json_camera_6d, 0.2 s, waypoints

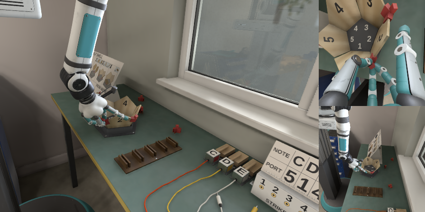R -237 60 815, 12 59 80, -28 79 -54, 5, tips 0 -11 144, 95 -31 143, 4 10 145, -4 9 144, -89 -29 145. Base. Camera 486, 7 -91 -40
{"arm": {"position": [-0.237, 0.060, 0.815], "rotation": [0.952, 0.158, -0.262, -0.280, 0.793, -0.540], "gripper": 0.005, "thumb": [0.000, -0.011, 0.144], "index": [0.095, -0.031, 0.143], "middle": [0.004, 0.010, 0.145], "ring": [-0.004, 0.009, 0.144], "little": [-0.089, -0.029, 0.145]}, "base": [0.000, 0.000, 0.000]}

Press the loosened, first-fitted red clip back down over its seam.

{"arm": {"position": [-0.238, 0.065, 0.822], "rotation": [0.953, 0.160, -0.257, -0.280, 0.791, -0.545], "gripper": 0.011, "thumb": [0.000, 0.014, 0.126], "index": [0.099, -0.032, 0.140], "middle": [-0.009, -0.011, 0.128], "ring": [0.008, -0.011, 0.128], "little": [-0.089, -0.029, 0.146]}, "base": [0.000, 0.000, 0.000]}
